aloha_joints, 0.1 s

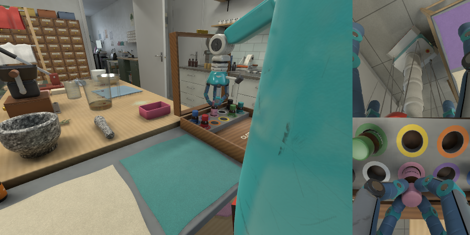R joints 9 103 -41 82 110 -60 -41, 293 -686 945, 0 0 -100, 91 42 0, 17, tips 0 -13 123, 14 0 123, 0 17 123, -16 0 123. L joints 92 93 -69 129 -66 93 57, 323 327 1169, 0 1 -100, 100 -1 0, 126, tips 0 73 123, 73 0 123, 0 -73 123, -73 0 123. Torso joints 523. Base. Head -60 24. Camera 123 -80 1151, 46 -79 -41, -86 -51 0
[1.598, 1.617, -1.204, 2.260, -1.156, 1.617, 0.997, 1.00, 0.000, 0.073, 0.123, 0.073, 0.000, 0.123, 0.000, -0.073, 0.123, -0.073, 0.000, 0.123, 0.152, 1.790, -0.715, 1.433, 1.913, -1.049, -0.715, 0.13, 0.000, -0.013, 0.123, 0.014, 0.000, 0.123, 0.000, 0.017, 0.123, -0.016, 0.000, 0.123, 0.523, 0.000, 0.000, 0.000, -1.041, 0.420]

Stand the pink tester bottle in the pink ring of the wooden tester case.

[1.598, 1.617, -1.204, 2.260, -1.156, 1.617, 0.996, 1.00, 0.000, 0.073, 0.123, 0.073, 0.000, 0.123, 0.000, -0.073, 0.123, -0.073, 0.000, 0.123, 0.152, 1.776, -0.718, 1.430, 1.901, -1.042, -0.710, 0.01, 0.000, 0.001, 0.115, -0.006, 0.000, 0.111, 0.000, -0.003, 0.112, 0.003, 0.000, 0.112, 0.523, 0.000, 0.000, 0.000, -1.041, 0.420]
